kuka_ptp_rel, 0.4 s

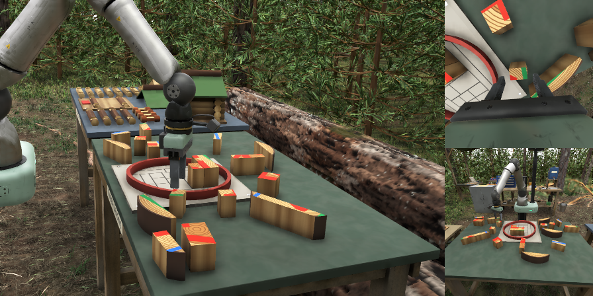R joints 16 32 -15 108 12 42 -10, 473 -233 98, 0 0 -100, -48 -88 0, 61. Torso joints 531. Base. Camera 170 -1289 497, 35 89 -28, 93 -36 4

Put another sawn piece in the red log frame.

PTP_REL {A1 0.72, A2 2.43, A3 0.86, A4 0.58, A5 0.92, A6 -3.02, A7 -0.78}
